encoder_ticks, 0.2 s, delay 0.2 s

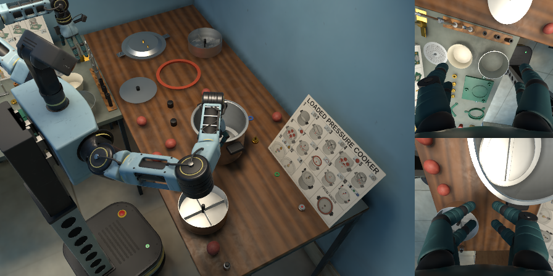R joints 118 63 -117 111 100 -83 58, 447 -273 211, 2 1 -100, 97 -23 2, 26, tips 19 -21 131, 19 21 131, -19 21 131, -19 -22 131. L joints 45 125 -37 123 -62 88 -80, 290 444 301, 0 0 -100, 0 -100 0, 112, tips 19 66 131, 19 -66 131, -19 -66 131, -19 66 131. Torso joints 712. Base. Camera -107 -887 1282, 40 47 -78, 76 -65 0
3391,2766,716,3316,3189,1106,2712,26,19,-21,131,19,21,131,-19,21,131,-19,-22,131,2565,3470,1633,3453,1340,3053,1134,112,19,66,131,19,-66,131,-19,-66,131,-19,66,131,712,0,0,2048

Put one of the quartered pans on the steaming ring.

3369,3096,663,3518,3022,1069,2634,26,19,-21,131,19,22,130,-19,21,131,-19,-22,131,2564,3469,1634,3453,1338,3053,1135,112,19,66,131,19,-66,131,-19,-66,131,-19,66,131,712,0,0,2048
